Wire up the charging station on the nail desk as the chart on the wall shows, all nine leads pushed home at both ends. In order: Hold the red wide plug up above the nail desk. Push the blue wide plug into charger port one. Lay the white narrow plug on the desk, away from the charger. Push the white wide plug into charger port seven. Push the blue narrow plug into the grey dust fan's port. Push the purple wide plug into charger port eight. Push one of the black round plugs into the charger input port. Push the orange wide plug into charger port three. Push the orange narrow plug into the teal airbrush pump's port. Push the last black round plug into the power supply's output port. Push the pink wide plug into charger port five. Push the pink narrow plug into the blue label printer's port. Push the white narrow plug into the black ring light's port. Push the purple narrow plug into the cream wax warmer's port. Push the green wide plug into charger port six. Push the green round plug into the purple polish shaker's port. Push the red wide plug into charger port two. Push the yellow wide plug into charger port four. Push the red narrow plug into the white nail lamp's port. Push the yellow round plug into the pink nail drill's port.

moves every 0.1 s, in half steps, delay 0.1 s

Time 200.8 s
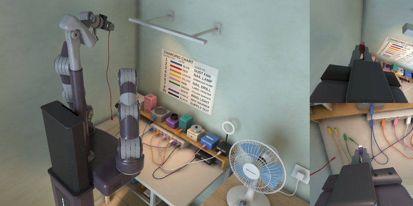C531 R480747631519594527578502438011e475652560 L446623657540542581587510451015e407637554

hold
R500498497500500500500
R503498494
R519500479
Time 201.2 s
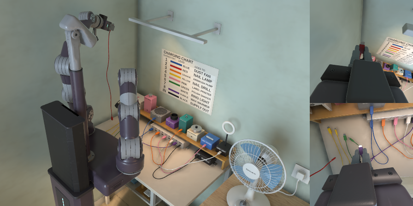C531 R480747631519595526578502437011e475653560 L446623657540542581587510451015e407637554

R538504461499502501500
R558506442499504501500
R572508431499506501500
R578510425499506501500
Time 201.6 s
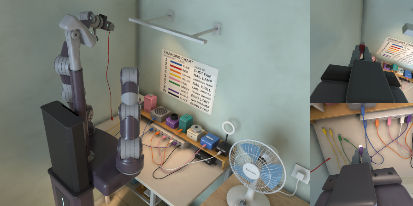C531 R487748624519595526577502436011e479649556 L446623657541542581587510451015e407637554

R581510426
R586510434497504500500
R591510441497506500500
R597510451500504497500
